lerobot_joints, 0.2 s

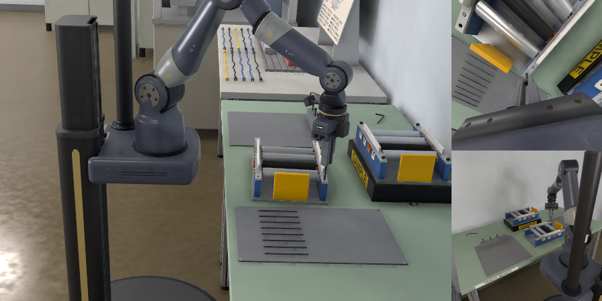R joints 26 40 78 0 62 -167, 505 -214 117, 0 0 -100, 63 78 0, 9. Torso joints 523. Base. Camera 184 -1636 756, 4 92 -40, 100 -3 4
{"j1.pos": 25.7, "j2.pos": 39.8, "j3.pos": 77.9, "j4.pos": -0.1, "j5.pos": 62.2, "j6.pos": -166.8, "grip.pos": 8, "t1.pos": 523.1, "forward.pos": 0.0, "left.pos": 0.0, "turn_left.pos": 0.0}

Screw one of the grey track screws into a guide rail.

{"j1.pos": 25.6, "j2.pos": 41.2, "j3.pos": 78.6, "j4.pos": -0.1, "j5.pos": 60.1, "j6.pos": -166.8, "grip.pos": 0, "t1.pos": 523.0, "forward.pos": 0.0, "left.pos": 0.0, "turn_left.pos": 0.0}
